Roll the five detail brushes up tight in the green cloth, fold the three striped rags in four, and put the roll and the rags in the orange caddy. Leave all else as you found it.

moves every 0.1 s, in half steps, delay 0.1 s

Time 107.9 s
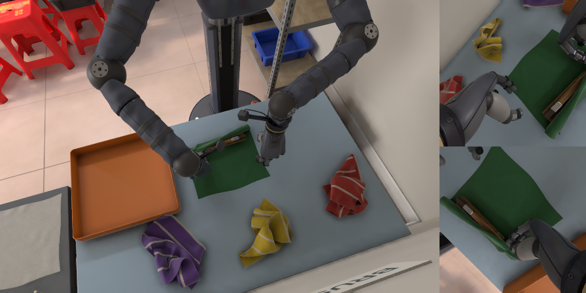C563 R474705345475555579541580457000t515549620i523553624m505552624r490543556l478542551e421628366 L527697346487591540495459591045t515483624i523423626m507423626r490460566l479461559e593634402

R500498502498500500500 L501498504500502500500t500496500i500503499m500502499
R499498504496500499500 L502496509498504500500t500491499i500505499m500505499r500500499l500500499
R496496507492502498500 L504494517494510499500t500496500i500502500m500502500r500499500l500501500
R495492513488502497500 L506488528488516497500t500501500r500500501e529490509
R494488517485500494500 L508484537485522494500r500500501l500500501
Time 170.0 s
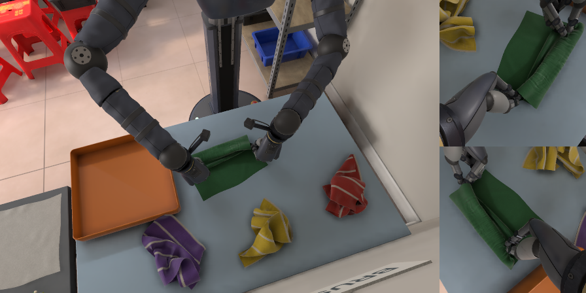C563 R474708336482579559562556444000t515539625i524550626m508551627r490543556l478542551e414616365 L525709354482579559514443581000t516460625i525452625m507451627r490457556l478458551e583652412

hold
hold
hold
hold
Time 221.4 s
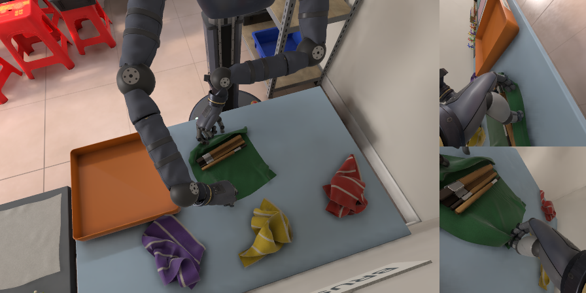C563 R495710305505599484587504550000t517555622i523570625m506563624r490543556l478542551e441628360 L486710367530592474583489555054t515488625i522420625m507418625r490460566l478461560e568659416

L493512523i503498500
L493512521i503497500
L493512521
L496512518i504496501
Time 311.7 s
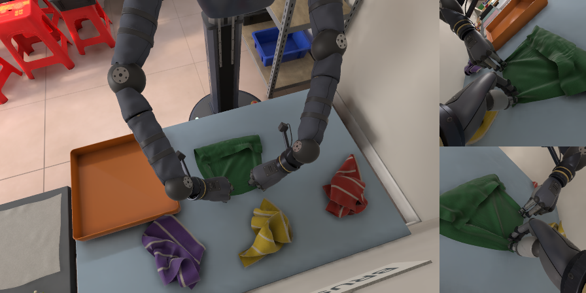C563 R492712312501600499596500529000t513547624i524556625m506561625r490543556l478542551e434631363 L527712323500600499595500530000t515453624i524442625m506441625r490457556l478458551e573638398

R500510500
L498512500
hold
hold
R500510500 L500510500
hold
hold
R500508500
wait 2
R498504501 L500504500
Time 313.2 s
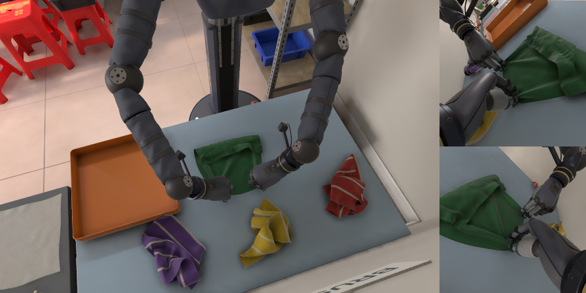C563 R491712313500600500596500529000t513548624i524557625m506561625r490543556l478542551e432630363 L527711323500600500595500530000t515453624i524442625m506441625r490457556l478458551e574638398

R491470512 L503470515
R489470514 L503468515
R489470514 L502470517498500500500
R488470516498500500500 L500470518496500499500
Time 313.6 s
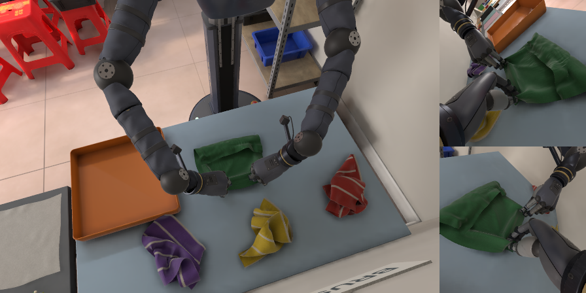C563 R489705315500600499595500530000t513548624i524557625m506561625r490543556l478542551e426627364 L527705326500600500595500530000t515453624i524442625m506441625r490457556l478458551e583637400

R490468518496500499500 L499470520496500499500
R489470520494500499500 L498472524497500497500
R489472522494500499500 L498472524495500497500
R487474522494500499500 L497474524494500499500
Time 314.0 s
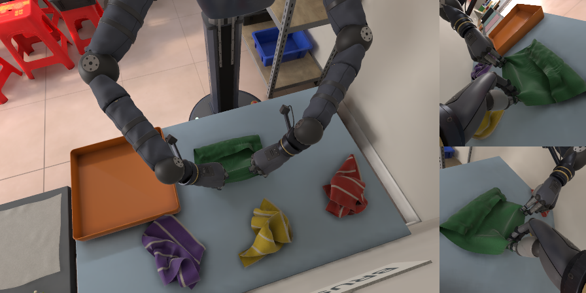C563 R487699319501600497595500530000t513548624i524557626m506561625r490543556l478542551e417623366 L527699330501600496595500530000t515453624i524442625m506441625r490457556l478458551e591636402

R486476524494500499500e462478514 L496476526494500499500
R486476525494500499500e461478518 L498478528494500499500
R485478527495500497500e463484520 L498478528495500497500
R485482527492500498500e464484521 L495480530495500497500
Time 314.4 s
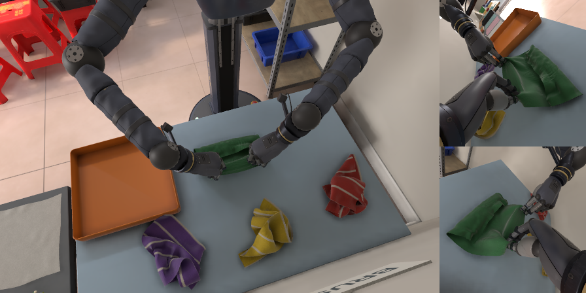C563 R485693324502600492595500530000t513548624i524558626m506561625r490543556l478542551e409619369 L526693336502600491595500530000t515452624i524441625m506440625r490457556l478458551e598635405

R487484530494500499500e466486521 L493482531495500497500
R487484530494500499500e469484519 L495484532493500496500
R487486532492500498500 L494486534493500496500
R487488532492500498500 L494490534492500498500
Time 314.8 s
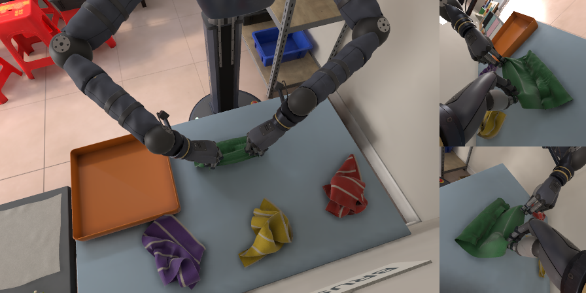C563 R483689331504599487595500530000t513548624i524558626m506561625r490543556l478542551e402615374 L524689342504599486596500530000t515452624i524441625m506440625r490457556l478458551e603634407

R484490533492502498500 L492492535492500498500
R484494533490502498500 L492494535493500496500
R485496531490500498500 L492496533493500496500
R488498526492500498500 L496496528493498496500e510500509
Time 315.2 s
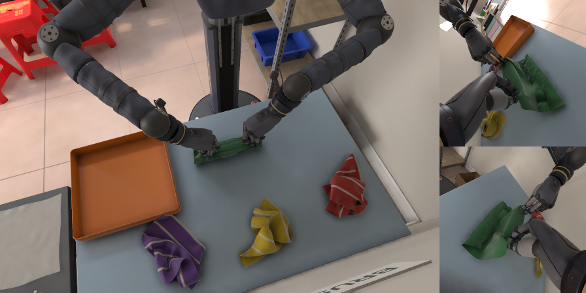C563 R481686338506598480595500530000t513548624i524558626m506561625r490543556l478542551e395613379 L522686349506598480596501530000t515452624i524441625m506440625r490457556l478458551e607634411

R489498520494500499500 L497498522495498497500
R493500515 L498500516497500497500
R494500509498500500500 L500502510
hold
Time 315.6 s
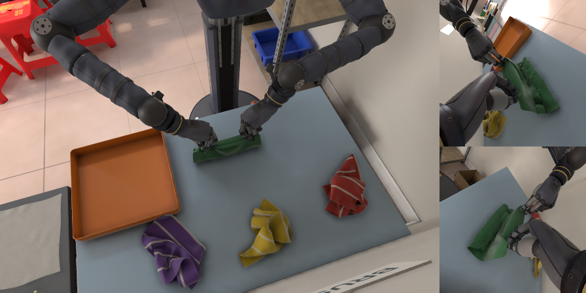C563 R479685342508597476595500530000t513548624i524558626m506561625r490543556l478542551e391611383 L520685354507597476595500530000t515452624i524441626m506440625r490457556l478458551e608635412

hold
hold
hold
R496502501498500501500 L503502503499500498500
R493504504496500501500 L501504506495500497500
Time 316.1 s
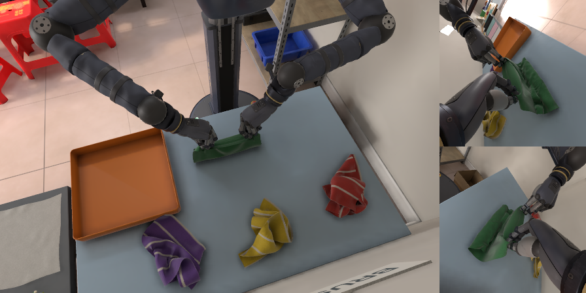C563 R479685343508597476595500530000t513548624i524558626m506561625r490543556l478542551e390611384 L520685355507597475595500530000t515452624i524441626m506440625r490457556l478458551e608635412

R492506508492500498500 L500506510491500496500
R491506514488502497500 L499506514489500495500
R489508520482502496500 L499508520485500494500
R488508524481500496500 L496510526483500492500
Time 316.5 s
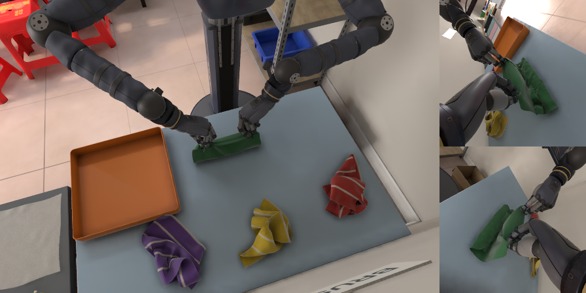C563 R478686346510595469595500530000t513548624i524558626m506561625r490543556l478542551e388610386 L519686357509594468596500530000t515452624i524441626m506440625r490457556l478458551e609637414

R488508526479500495500 L496510528479498491500
R486512525479502495500t503512495i498490497m500493498 L495510530479498491500
R486514525479502493500 L496512528479500491500
R486514524479500493500 L496514526479500491500
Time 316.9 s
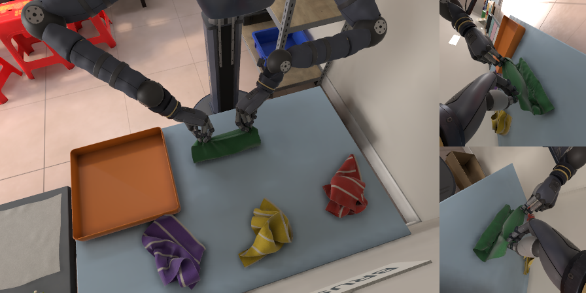C563 R476688351514588455596500529000t514549623i524558626m506562625r490543556l478542551e384608392 L518687363514588455595500530000t515452624i524441626m506440625r490457556l478458551e608642419

R486516524479500495500 L496516526477500493500
R488518524479500495500 L497520524478500491500
R491518521481500496500 L497520522481498492500
R490518518482500496500 L497518520483498492500
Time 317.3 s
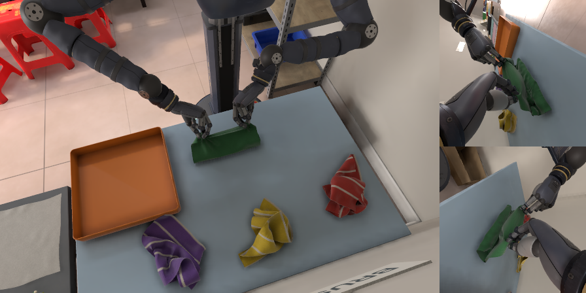C563 R475690356518579442595500530000t514549623i524558626m506562625r490543556l478542551e381609398 L516690368518579441595500530000t515452624i524441626m506440625r490457556l478458551e607649426

R490518516482502496500 L498518518483500494500
R491516514482502496500 L498518516483500494500
R491516514482500496500 L498518516485500493500
R493520515483500494500e495536548 L496520516485500493500
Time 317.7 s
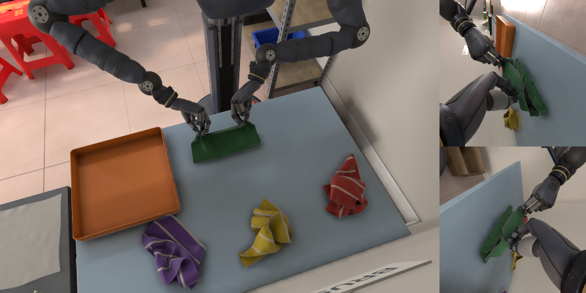C563 R474693359521571432595500530000t514549623i524558626m506562625r490543556l478542551e379614406 L515693371521570432595500530000t515452624i524441626m506440625r490457556l478458551e605655432

R493522513483502494500e498548563 L496522516481498494500
R491526514479502495500e501560584 L498524516479498493500
R488528518479502495500e509568603 L498526518479500491500
R490528516479502495500 L498528518479500491500
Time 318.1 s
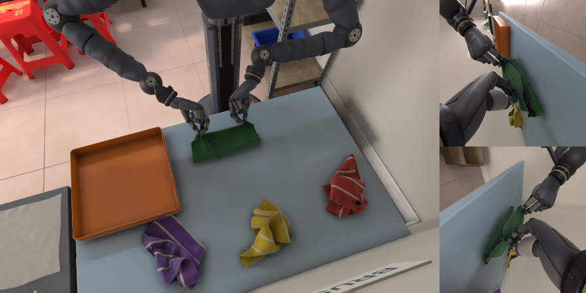C563 R473697363524560423595500530000t514549623i524557626m506561625r490543556l478542551e378624420 L514697374524560423595501530000t515452624i524441626m506440625r490457556l478458551e603660439

R491528512479502495500 L499530514479500491500e485518527
R491530510479502495500 L499532512479500491500e486516525
R491532510481502496500 L499532512481500494500e484516525
R492530508482500496500 L500530510483498494500
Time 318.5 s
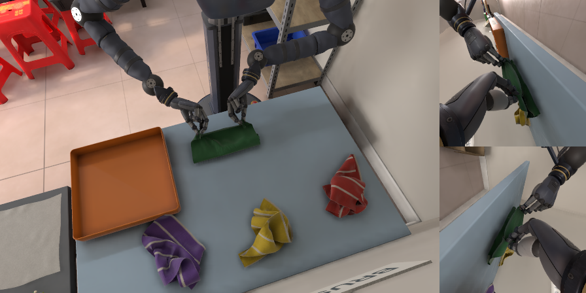C563 R472702365526546415596500529000t514549623i524558626m506562625r490543556l478542551e384638442 L513702377526546415595500530000t515452624i524441626m506440625r490457556l478458551e600664445

R494526507484500496500 L500528508485498494500
R495522505488502497500 L501526506487500493500
R496518501490502498500 L503520505491500494500
R496512499 L504514501495498497500
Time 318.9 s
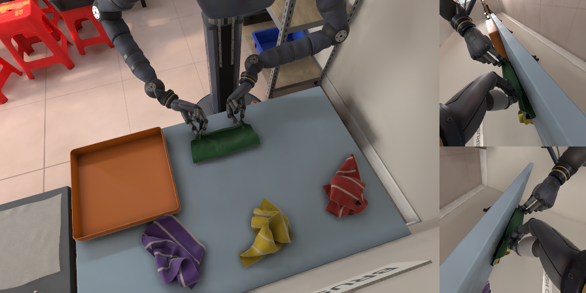C563 R471707367528536411596500530000t514549623i524558626m506562625r490543556l478542551e394647457 L513706379528536411596500530000t515452624i524441626m506440625r490457556l478458551e597667449

R498508500496502499500
R499504498
L504504499
hold
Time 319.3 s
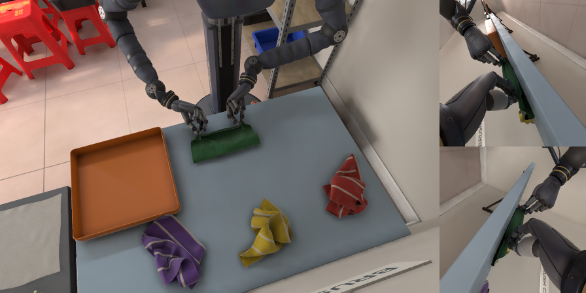C563 R471708367528534410596500529000t514549623i524558626m506562625r490543556l478542551e397649460 L513707379528534410595501530000t515452624i524441626m506440625r490457556l478458551e597667450

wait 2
R499502498 L504504501
R498504500 L502506500
R498506501 L502508500
R498506501 L501510502
R498506501 L501510502t502488495m500507497
